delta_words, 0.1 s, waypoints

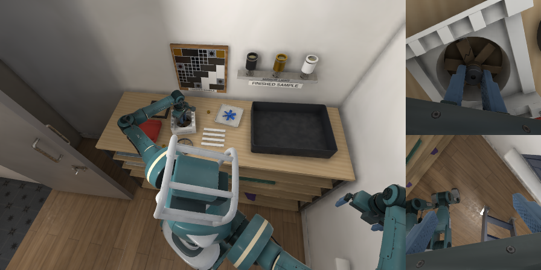R 484 772 143, 0 100 0, 75 0 -67, 110. L -197 999 774, -1 100 0, -52 0 -86, 23. Base. Camera 1055, -6 84 55, 100 7 0

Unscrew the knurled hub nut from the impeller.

R right 0 L down 1 ccw 31 close 23 B500500500
